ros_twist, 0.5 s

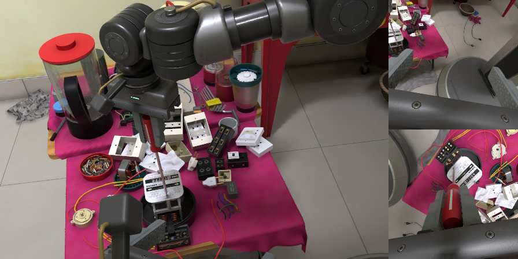R 442 -296 284, 0 0 -100, 86 -50 0, 20. L 369 46 428, -45 -74 -49, -87 50 5, 110. Camera 371 296 808, -1 -75 -66, -99 8 -9

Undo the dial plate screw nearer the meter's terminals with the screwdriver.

right_twist: {linear: {x: -0.021, y: -0.001, z: 0.000}, angular: {x: 0.00, y: 0.00, z: 2.03}}
right_gripper: {position: 0.000}
left_twist: {linear: {x: 0.000, y: 0.000, z: 0.000}, angular: {x: 0.00, y: 0.00, z: 0.00}}
left_gripper: {position: 0.110}
